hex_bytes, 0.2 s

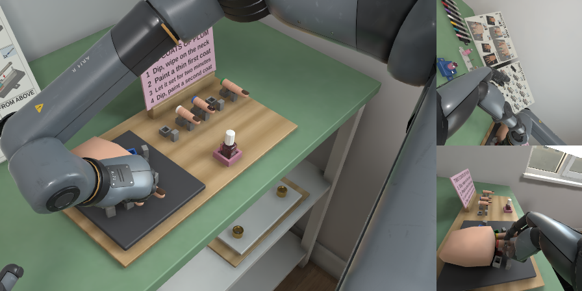R -102 635 553, -13 90 42, 93 -4 38, 2, tips 17 34 123, 25 60 125, 6 45 63, -14 43 56. L -212 435 251, 1 -15 99, 96 -28 -5, 96, tips 17 13 122, 29 -106 123, 6 -107 125, -18 -107 121. Base. Camera 702, 6 69 72, 100 -8 0

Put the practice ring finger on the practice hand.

7E67FC833800800800FFF800800800800800800800800800800800800800800800800800800000800800800800800800800800800800800800800800800
